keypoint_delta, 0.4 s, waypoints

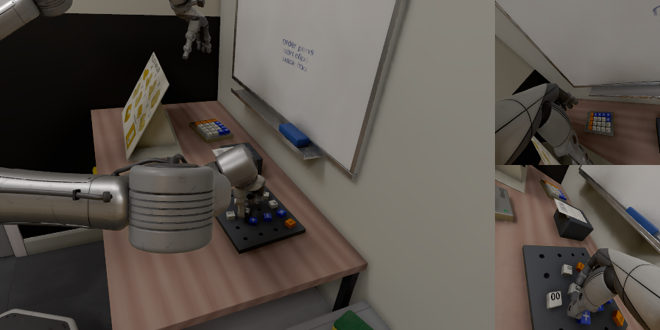R 42 591 750, 4 100 -1, 37 0 93, 5, tips 17 34 122, 19 65 124, 7 47 78, -10 44 69. L -141 265 1131, 0 100 0, -38 0 -92, 104, tips 9 10 133, 25 -112 135, 6 -113 135, -11 -113 131. Base. Camera 1379, 4 51 86, 100 -8 0

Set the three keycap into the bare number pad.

R500488500502499505498499495t500504499i500497499m500500496r500500496 L499500500501500501503500500 B500500500
